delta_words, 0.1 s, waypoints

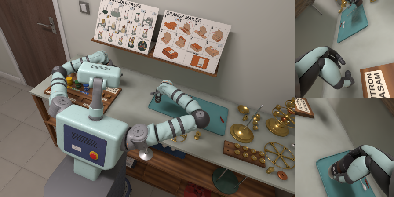R 154 905 933, 0 100 0, -8 0 100, 32, tips 13 16 105, 17 61 105, 3 60 105. L -151 917 1126, 0 100 0, -99 0 -14, 11, tips 15 -23 90, 15 -56 91, 5 -37 62. Base. Camera 1056, 7 70 71, 100 -9 0

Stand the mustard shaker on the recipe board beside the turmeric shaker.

R left 3 up 1 tipaway 0 close 14t501517497i499489498m501494498 L left 3 tipaway 0 open 1t500500500i500500501m500500499 B495556500
